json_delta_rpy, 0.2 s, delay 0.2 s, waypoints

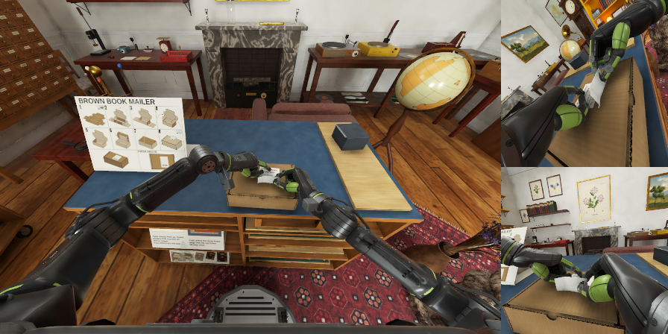R 456 -90 944, 43 70 -58, 88 -19 43, 0, tips 16 42 124, 17 54 125, 7 45 63, -10 43 56, -22 41 51. L 503 -12 907, 15 -25 -96, -50 82 -29, 0, tips 33 -78 95, 28 -111 121, 5 -40 64, -10 -38 59, -22 -37 55. Base. Head 0 47. Camera 101 -1 1391, 68 0 -73, 0 -100 0

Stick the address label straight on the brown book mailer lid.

{"right": {"position": {"x": -0.7, "y": -0.4, "z": -7.9}, "thumb": {"thumb_x": 1.1, "thumb_y": 10.2, "thumb_z": -3.7}, "index": {"index_x": 0.7, "index_y": -8.7, "index_z": -3.1}, "middle": {"middle_x": -0.1, "middle_y": -0.1, "middle_z": 0.4}, "ring": {"ring_x": -0.2, "ring_y": 0.2, "ring_z": -0.2}, "little": {"little_x": 0.4, "little_y": 0.0, "little_z": -0.1}}, "left": {"position": {"x": -19.7, "y": 4.8, "z": -7.3}, "rotation": {"roll": 1.2, "pitch": 0.5, "yaw": 0.0}, "thumb": {"thumb_x": 0.1, "thumb_y": 0.0, "thumb_z": -0.6}, "index": {"index_x": -0.8, "index_y": 11.2, "index_z": 3.8}, "middle": {"middle_x": 0.0, "middle_y": 0.0, "middle_z": -0.1}, "ring": {"ring_x": 0.0, "ring_y": -0.3, "ring_z": 0.2}, "little": {"little_x": 0.0, "little_y": -0.2, "little_z": -0.5}}}
